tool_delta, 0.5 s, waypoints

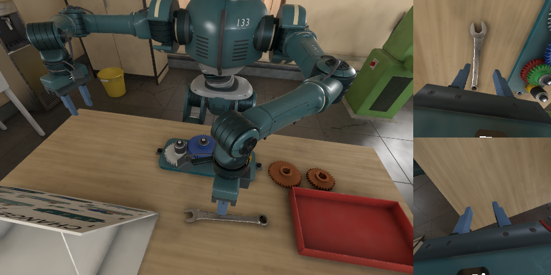R -387 382 525, 0 100 1, -40 1 -92, 46. L 52 429 241, 0 100 1, 19 -1 98, 52. Base. Camera 502, 2 69 72, 100 -3 0

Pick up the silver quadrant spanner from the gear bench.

R500500500 L484483504500500487501 B499500500
